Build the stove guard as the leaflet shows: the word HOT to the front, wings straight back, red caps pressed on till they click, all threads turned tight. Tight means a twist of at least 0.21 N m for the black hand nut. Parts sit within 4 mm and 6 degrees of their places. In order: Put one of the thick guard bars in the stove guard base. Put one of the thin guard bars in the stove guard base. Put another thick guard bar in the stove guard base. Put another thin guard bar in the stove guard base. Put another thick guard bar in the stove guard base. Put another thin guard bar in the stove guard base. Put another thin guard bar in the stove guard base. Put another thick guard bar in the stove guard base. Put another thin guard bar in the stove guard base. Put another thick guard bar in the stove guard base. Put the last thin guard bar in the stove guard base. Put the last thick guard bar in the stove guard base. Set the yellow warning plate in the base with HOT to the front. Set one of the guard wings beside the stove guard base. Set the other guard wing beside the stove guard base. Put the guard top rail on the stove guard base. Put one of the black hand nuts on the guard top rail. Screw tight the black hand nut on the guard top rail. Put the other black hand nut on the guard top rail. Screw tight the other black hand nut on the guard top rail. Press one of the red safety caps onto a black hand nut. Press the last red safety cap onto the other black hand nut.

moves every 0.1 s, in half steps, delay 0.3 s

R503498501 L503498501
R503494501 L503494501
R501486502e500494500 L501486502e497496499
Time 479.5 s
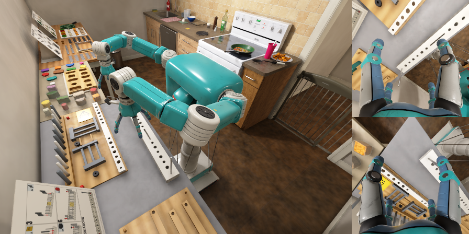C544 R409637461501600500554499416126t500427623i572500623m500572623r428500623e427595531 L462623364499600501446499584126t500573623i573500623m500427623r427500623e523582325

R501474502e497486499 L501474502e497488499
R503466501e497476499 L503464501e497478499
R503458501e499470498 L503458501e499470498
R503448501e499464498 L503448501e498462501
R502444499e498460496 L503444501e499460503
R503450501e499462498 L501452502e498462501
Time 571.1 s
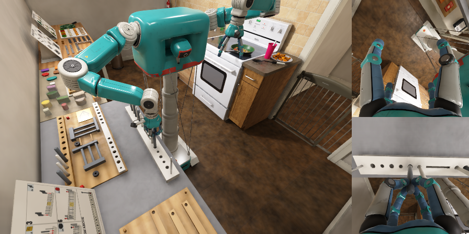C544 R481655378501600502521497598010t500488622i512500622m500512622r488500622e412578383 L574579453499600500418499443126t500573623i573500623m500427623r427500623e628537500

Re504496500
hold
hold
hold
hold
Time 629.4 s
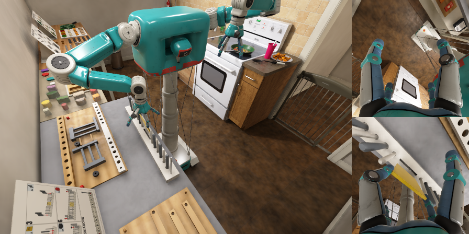C544 R465652400500600501447499585086t500448623i586500616m500548623r411500614e396578393 L574579453499600500418499443126t500573623i573500623m500427623r427500623e628536501

Rt500519498i497500502m500474495r504500503
Rt500520498i496500503m500473495r506500504
R500496500498502501500i495500503r504500503
Ri494500503r504500502
R501498502500500500500r503500502
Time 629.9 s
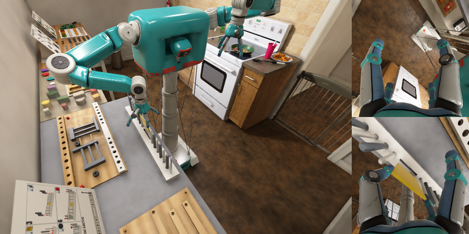C544 R465652400500600501447499585085t500449623i585500617m500547623r411500615e396578393 L574579453499600500418499443126t500573623i573500623m500427623r427500623e628536501

R499498503i495500502r502500501
Rr503500501
R501498502496500506500
R503498503491500510500i499500501r503500501
R504498505487500516500r504500502
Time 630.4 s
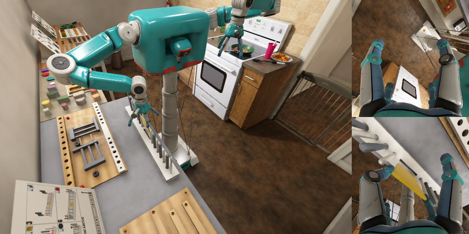C544 R465652400500600501448499585084t500450623i578500620m500547623r417500619e396578393 L574579453499600500418499443126t500573623i573500623m500427623r427500623e628536501

R505498507483502522500
R507498506481502523500
R507500506483502522500
R504498505486500519500
R504498505490500513500
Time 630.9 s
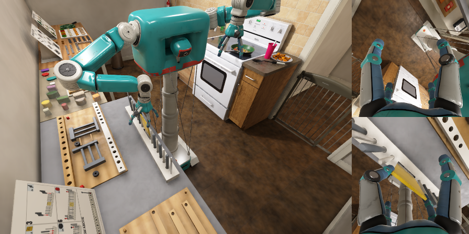C544 R466653401488599492448501586084t500450623i576500622m500547623r423500621e403585390 L574579453499600500418499443126t500573623i573500623m500427623r427500623e628536501

R502498504494500507500
hold
hold
hold
hold
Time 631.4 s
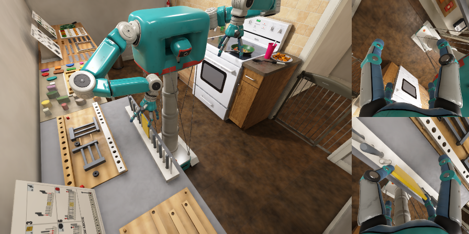C544 R467653402474595481448503586084t500450623i576500622m500547623r424500622e413592387 L574579453499600500418499443126t500573623i573500623m500427623r427500623e628536501

hold
hold
R499498503
R502502506
R503504507
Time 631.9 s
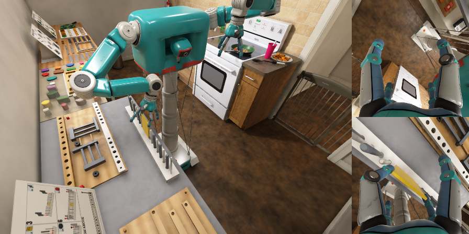C544 R467653402474595481448503586084t500450623i576500622m500547623r424500622e413592387 L574579453499600500418499443126t500573623i573500623m500427623r427500623e628536501

R503506507499502498500
R503506507
R503506507
R502506506
R500506504
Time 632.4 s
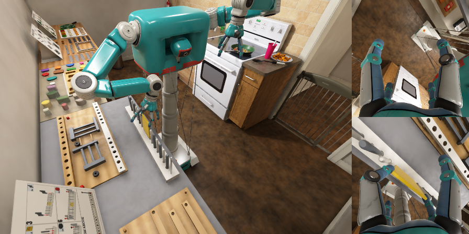C544 R467654403474595481449503586084t500450623i576500622m500547623r424500622e414594387 L574579453499600500418499443126t500573623i573500623m500427623r427500623e628536501

R499508503
R499508503
R499506503
R498494501
hold
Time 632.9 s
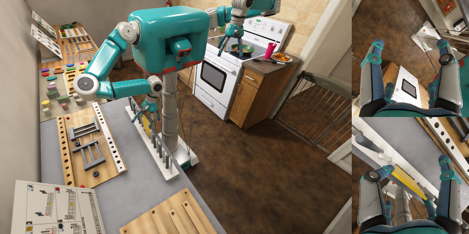C544 R468656404475595481449504586084t500450623i576500622m500547623r424500622e415596388 L574579453499600500418499443126t500573623i573500623m500427623r427500623e628536501

hold
hold
hold
hold
R498494501
